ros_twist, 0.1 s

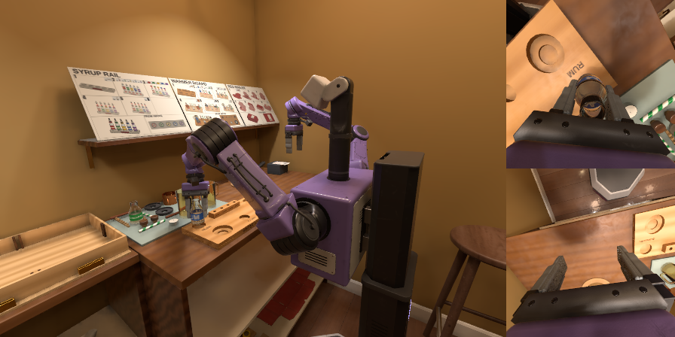R 378 -314 250, 0 0 -100, 0 100 0, 94. L 498 218 71, -13 16 -98, 75 66 1, 49. Base. Camera -178 688 428, 62 -75 -23, -77 -63 -4

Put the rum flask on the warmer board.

right_twist: {linear: {x: 0.000, y: 0.000, z: 0.000}, angular: {x: 0.00, y: 0.00, z: 0.00}}
right_gripper: {position: 0.094}
left_twist: {linear: {x: 0.000, y: 0.000, z: 0.000}, angular: {x: 0.00, y: 0.00, z: 0.00}}
left_gripper: {position: 0.038}
cmd_vel: {linear: {x: 0.000, y: 0.000}, angular: {z: 0.00}}
